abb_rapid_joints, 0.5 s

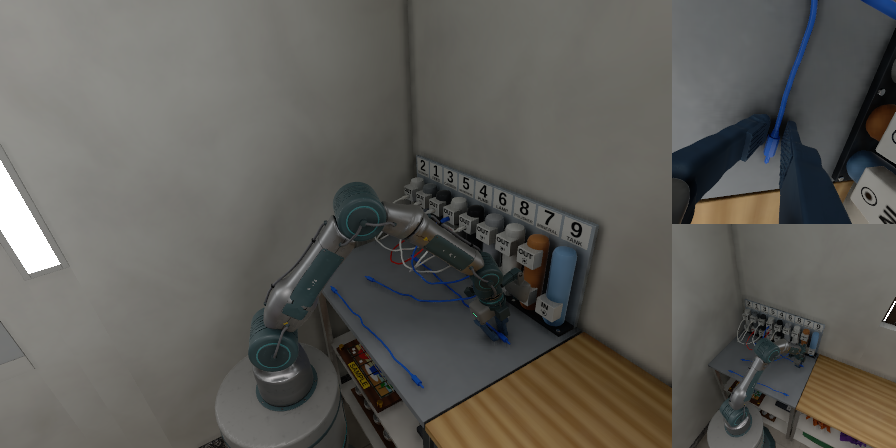R joints 19 33 100 8 30 71, 629 -186 14, 29 -3 -96, 95 -9 30, 19. Torso joints 38. Base. Camera -55 -765 867, 33 82 -48, 89 -43 -13
MoveAbsJ [18.7,33.1,100.5,7.7,29.7,70.7], vmax, fine, tool0;
g_MoveTo 19.0;
Set_torso [37.9];
Set_base [0.0,0.0,0.0];

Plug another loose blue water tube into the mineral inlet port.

MoveAbsJ [18.7,33.7,100.7,8.0,29.0,70.5], vmax, fine, tool0;
g_MoveTo 9.5;
Set_base [0.1,0.0,0.0];
